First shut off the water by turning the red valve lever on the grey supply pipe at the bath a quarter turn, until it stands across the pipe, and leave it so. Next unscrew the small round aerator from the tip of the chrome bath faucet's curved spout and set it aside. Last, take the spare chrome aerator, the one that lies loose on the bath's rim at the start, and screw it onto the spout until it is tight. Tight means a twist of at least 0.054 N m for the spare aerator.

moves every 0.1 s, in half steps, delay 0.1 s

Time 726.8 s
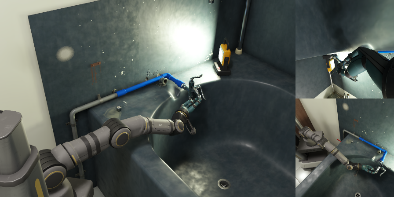C536 R557725551578463550465541584010t513523604i513552606m505538552e471698462

R498490504
R498492504
R496492504
R496492502500498500500
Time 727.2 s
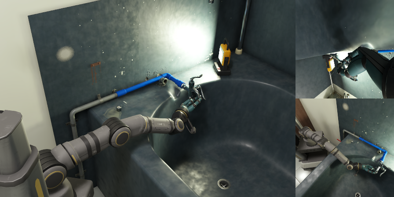C536 R557724552578464550465541584010t514522605i513552605m505538552e471697463

R496490502498496506500
R498490500493492512500
R498490500489490517500
R498488500489490521500
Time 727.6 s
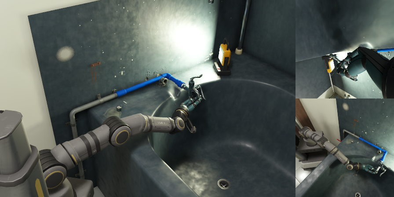C536 R557724552579468553462541583010t515522605i514552605m505538552e471696462

R496488500487490521500
R496488500487490521500
R496488500487490521500
R498488500487488521500
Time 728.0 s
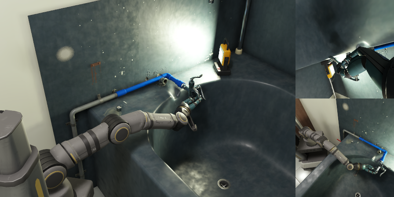C536 R556724552579481559452542577010t515522605i514551605m505538552e471692462

R498488500487488521500
R498490500487490519500t499516495i502486495
R498492500489492513500
R498496500
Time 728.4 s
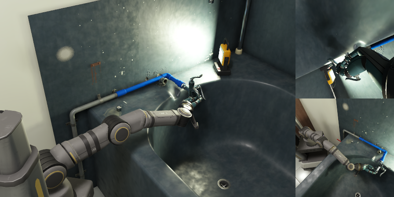C536 R556723551576495564443542571010t515522605i514552606m505538552e471693462

R500500500
R500504498
R500506498
R500506498
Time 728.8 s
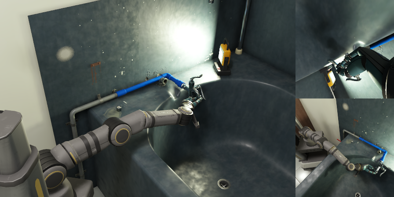C536 R556723551575497566441542569009t515523604i514552606m505538552e471695461

hold
hold
R500506498
R500508498
hold
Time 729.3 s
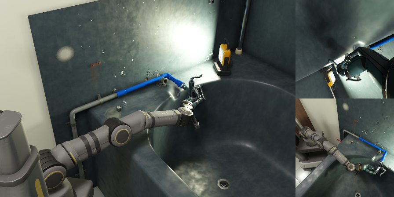C536 R556724551575497566441542569009t514523604i513551605m505538552e472696461

hold
hold
R500500500500500500500
hold
hold
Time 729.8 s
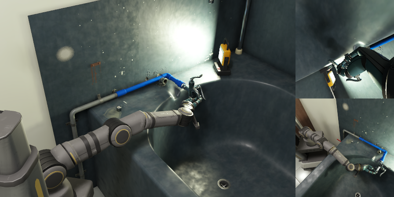C536 R556724551575497566441542569009t513523604i513551605m505538552e472696461

hold
R500500500
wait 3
Ri502487495
R500502500t501507498i501494498
R500506498500502500500t500499500i500501500
hold
R502504500500506498500t500499500i500501500
R504496504504512494500t501498500i500502500
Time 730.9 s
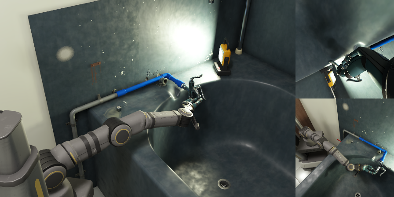C536 R557725551576497565442542570012t512521604i513553606m505538552e472695461

R504494506507520490500t501497500i500503500
R504492508509526486500t501495500i500508500m500499504
R503492510509530484500t500498500i500507499m500498506
R513492515509532484500t499500500i499504500m500498506
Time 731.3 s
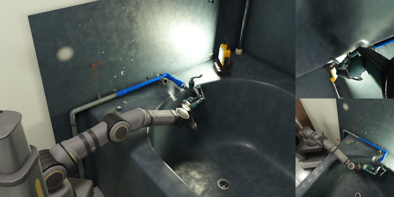C536 R557724552582490557452542577018t513517604i513558606m505537554e470692462

R521490515509530486500m500500505
R520490501507522490500m500501504
R511488487t500501500i500499500m500501503
R493492476
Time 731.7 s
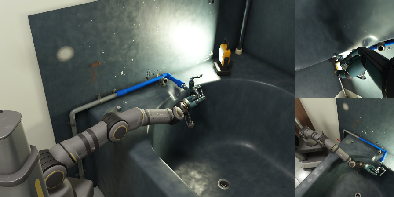C536 R560722553588482544466541585018t512518604i512561606m505536560e469693464

R481498475m500500502
R473502479
R471502480i500495499
R472506492
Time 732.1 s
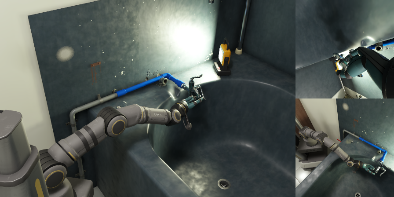C536 R558722549589481542468541586020t513518604i512566606m505536562e468686464

R473512509i501491499
R478516529i501492499
R488518539
R504508534i500501500
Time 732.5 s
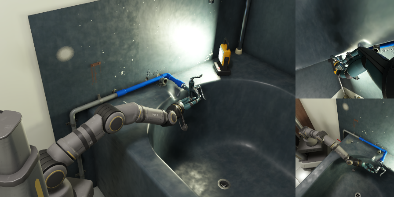C536 R554724551589481542468541586016t513519604i513558605m505536563e466683465

R519500521
R529492516
R533492514
R532488504t500506499i500501500
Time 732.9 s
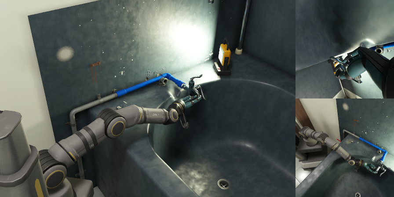C536 R557724554589481542469541586022t513513605i513559605m505536563e467689466

R527486489t500507499
R517484477t500506499
R508486468t500502500
R496490468t500499500
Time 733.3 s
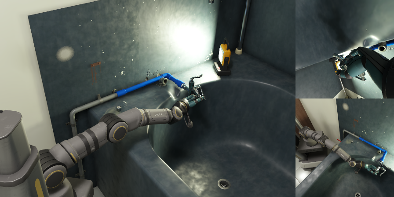C536 R560722553589481542468541586016t513520604i513560605m505537562e468694465

R483496473
R473500479
R469502478i500496500
R468508490i500493500
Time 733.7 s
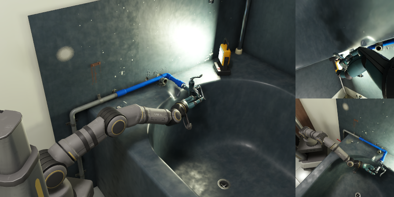C536 R558722550589481542468541586020t513519604i512566606m505536563e467686464

R470512504i501491499
R475512513i501491499
Ri500497500
Ri500501500
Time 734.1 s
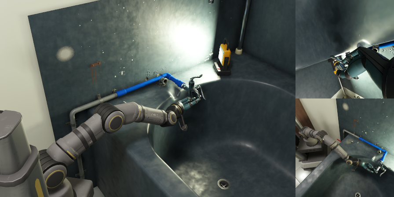C536 R554723549589481542468541586016t513519604i513558605m505536563e465682464

Ri500503500
R500500500i500502500
hold
hold
R501504516
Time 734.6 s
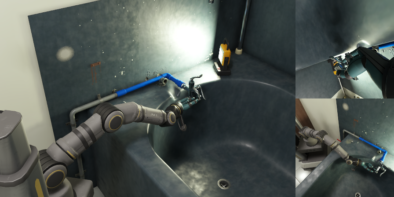C536 R553724550589481542468541586017t513519604i513560605m505536563e465682465

R504508530
R512506533
R523498523
R531492516
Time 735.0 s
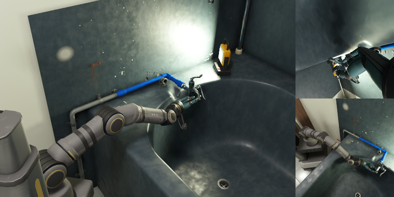C536 R554725553589481542468541586019t513517604i513560605m505536563e466686466

R533490514t500504500
R532488506t500506500
R527486491t500507500
R517484477t500506500
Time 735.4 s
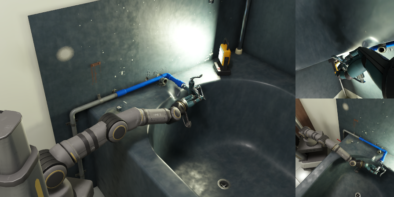C536 R559723555589481542468541586020t513515604i513560605m505536563e468694466

R508486468t500502500
R496488468t500499500
R484496471e497442484
R473500477e495444488
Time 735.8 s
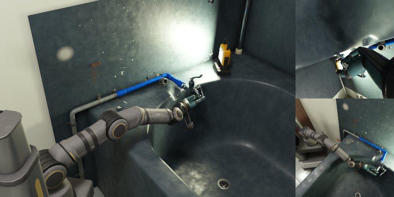C536 R560721551589481542468541586016t513520604i513560605m505537563e468690464

R469502478e493448490
R470506492i500493499e488468499
R473512511i501491499
R480518529i501491499
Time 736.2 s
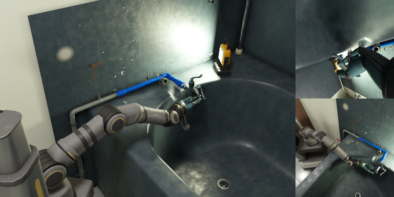C536 R555722548589481542468541586019t513519604i512563606m505536563e467682463

R488518539i500496500
R504510532i500501500
R517500523
R529494516t500501500
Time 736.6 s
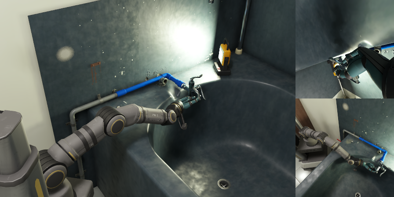C536 R554725553589481542468541586019t513516605i513558605m505536563e466686465

R533490514t500505500
R532488504t499507499
R527484489t499508499
R517484475
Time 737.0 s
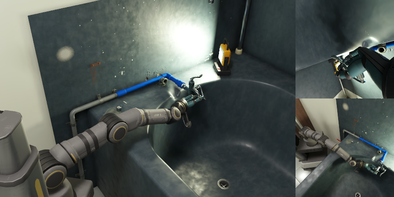C536 R559723555589481542468541586019t513517605i513560605m505536563e468694465

R508486468t500502500
R496490468t500499500
R483496475
R473500479t500498500
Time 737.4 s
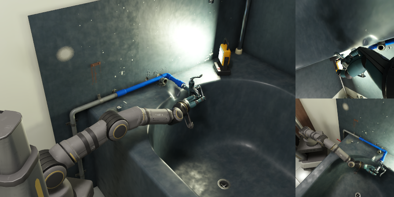C536 R560721551589481542468541586016t512520604i513560605m505537563e469690464

R469502478
R470506490i500494499
R473512509i500492499
R480518529i500492499
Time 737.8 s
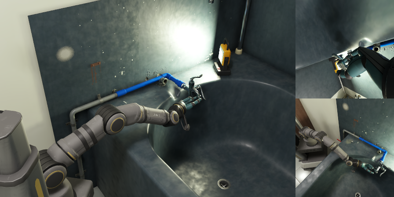C536 R555722548589481542468541586019t512519604i512563605m505536563e467683463

R488518539i500496500
R504510534i500500501
R517500523i500502500
R529494516i500502500
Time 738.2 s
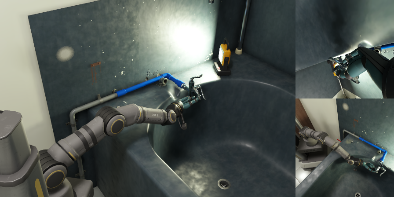C536 R554725553589481542468541586019t512516604i513559605m505536563e466686465

R533490514t501505500
R532488504t501507500
R525486491t501508500
R503490482t500507500
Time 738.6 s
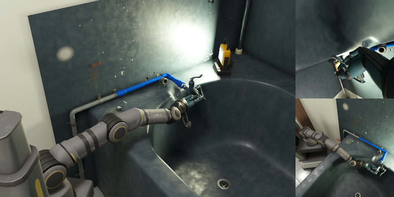C536 R559723555589481542468541586019t513517605i513560605m505536563e468694465

R483496479500506500500t500502500
R477498487502516502500t499499500
R482500495502528506500
R492500502502534508500t500498500
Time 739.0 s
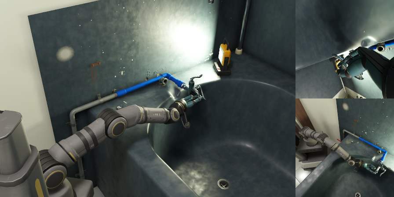C536 R557722552591481538472540587016t513520605i513560605m505536563e467688465

R496500506501534510500
R496498506502526508500
R498498504
hold
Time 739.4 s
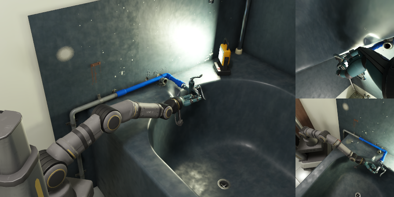C536 R557722552597485522485538591017t513519605i513560605m505536563e462687469

hold
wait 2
Rt500506500i500496500
R500500500500498500500
Ri500496500
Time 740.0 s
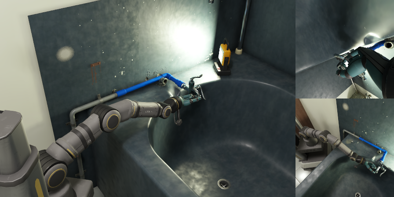C536 R557723552597486520486538591016t513519605i513560605m505536563e461687470

Rt500500499i500495500
R500500500498498500500t500499500
R500500498498496502500i500495500
R500498496496486504500t501510498i501493498m500500499e525488473
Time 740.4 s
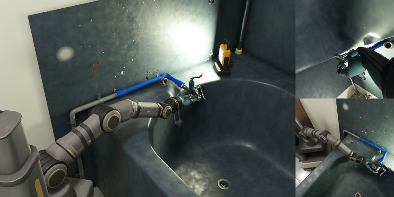C536 R557723552597486521486538591012t513522604i513555605m505536563e462687470

R500498496496474506500t502519494i503484494m500500497
R502496494494466508500t502525491i504478490
R502496494494460508500m500500497
R502494494494460508500t502524491i503478490m500500497
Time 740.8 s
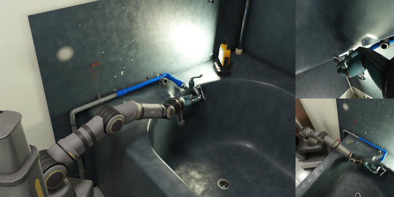C536 R557723552594489532475540588008t513524604i514553605m505537560e467685465

R504496492493460510500
R504498492491460510500m500500497
R502498492491462510500
R500500496492472508500
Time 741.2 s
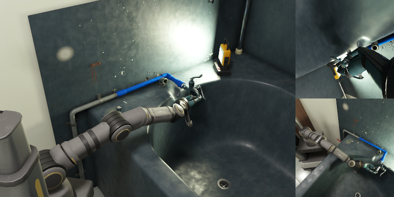C536 R557722552586494551455541579008t514525604i515554605m505537557e472688459

Rt502521492m500500498
hold
hold
Ri503476490m500501498
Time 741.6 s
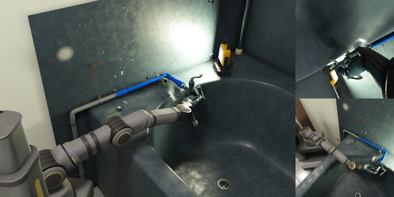C536 R557722552579499561445542572007t513526604i514555605m505537555e473693459

hold
R498500500
hold
hold
hold
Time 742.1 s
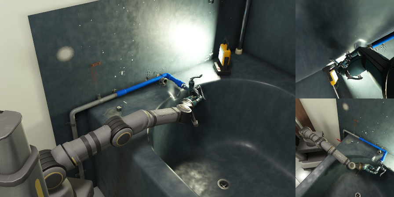C536 R557722552579499561445542572008t513525604i513554605m505538553e473693459

Rt501511497i502488496
Rt499500500i500499500
Rt500499500i500501500
Rt500499500i500502500
Rt500499500i500502500
Rt500498500i500503500
Rt500492500i500507500m500499503
Rt500492500m500499506
Ri500505500m500499507
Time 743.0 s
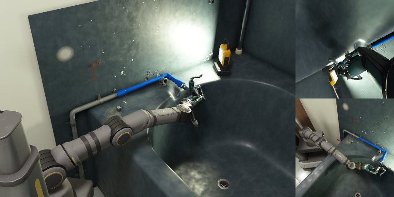C536 R557722552579499562444542572014t512521604i512558605m505538553e473692459

Rt500497500m500500505
Rt500499500m500500504
hold
hold
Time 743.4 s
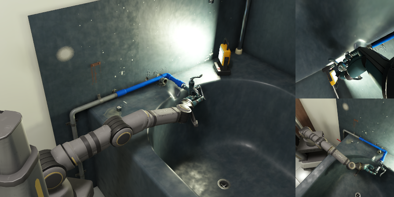C536 R557722552579499562444542572023t512514604i512564605m505536561e473692459

R498500500
R496500498
R492498494
R489498489
R483496487
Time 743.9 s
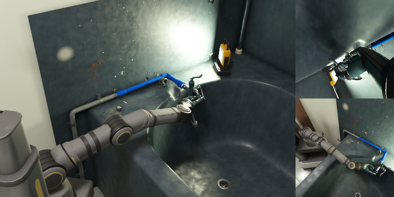C536 R556722551579499562444542572023t512514604i512564605m505536562e473691459

R483500487
hold
R494500496
hold
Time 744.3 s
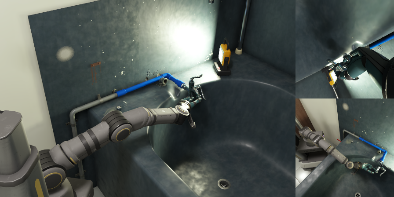C536 R554722549579499562444542572023t512514604i512564605m505536562e473685456

hold
hold
R502500506502510498500t500502500i500498500
R505500510504522494500t501510499i501490499m500500499
R509500517507536490500t500503500i500497500m500500501
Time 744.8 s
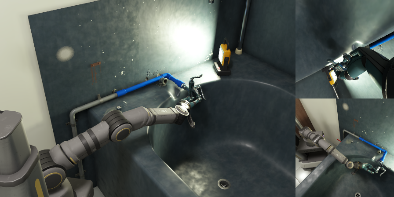C536 R554722549579499561445542572023t512514604i512564605m505536562e473684456

R511502519509542490500t501511498i501489498m500500499
R507506518509544490500t500497500i500503500m500500501
R505508514507544490500t500497501
R503504510507542490500i499506501
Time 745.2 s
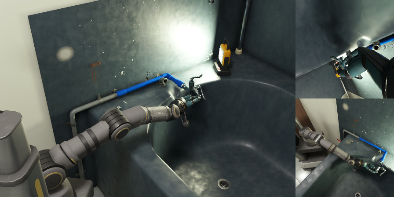C536 R556722552590492543463540584011t513523603i513556604m505536562e471685458

R504500506506538492500
R504496504504528494500i500501500
hold
hold
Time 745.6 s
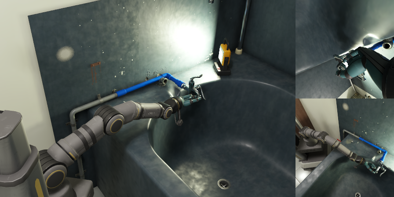C536 R557723552597487522484539591019t513517605i513561605m505536562e465686467

hold
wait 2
Rt500506500i500497500
Ri500496500
R500500500500498500500t500506500
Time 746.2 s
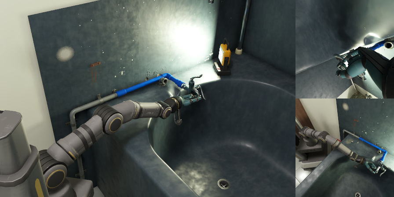C536 R557723552597486521486539591018t513518605i513561605m505536562e464687468

Rt500505500i500496500
Rt500500499i500496500
R500500498500496502500i500496500
R500500498498486504500i500496500
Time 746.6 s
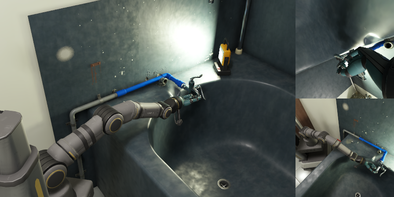C536 R557723552597486521485539591011t513523605i513556605m505536562e464687468

R500498496496474506500t500501500i499500500
R500498494494466508500t501510498i501492498m500500499
R500494494494462508500t502519495i503483494m500500497
R502492494494460508500t503525492i504478491
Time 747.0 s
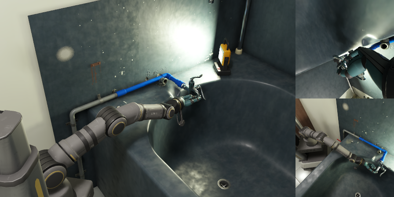C536 R557723552594489532475540588011t513522604i513554605m505536562e468686463

R504494492494460508500m500500497
R504496492492460508500t502523491i503478490m500500497
R504498492491462510500
R500500496492470508500t501521492m500500497
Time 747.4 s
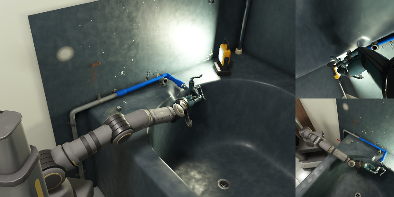C536 R557722552586494551455540580007t514525604i514554605m505536559e474688456

hold
hold
Ri505475489m500500498
hold
